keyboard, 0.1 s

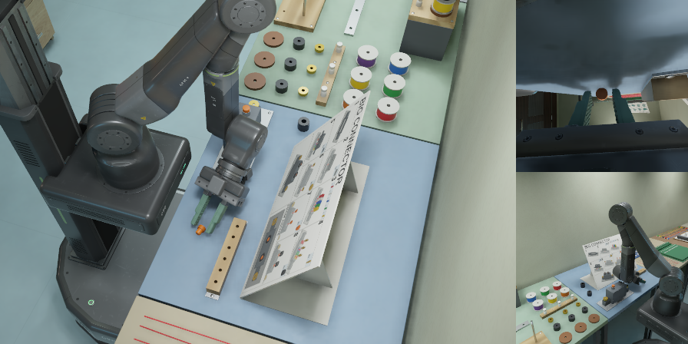R -124 1171 641, -45 53 -72, 84 0 -54, 30. Base. Camera 1188, 0 83 56, 100 0 0

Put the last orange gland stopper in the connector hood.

> x30
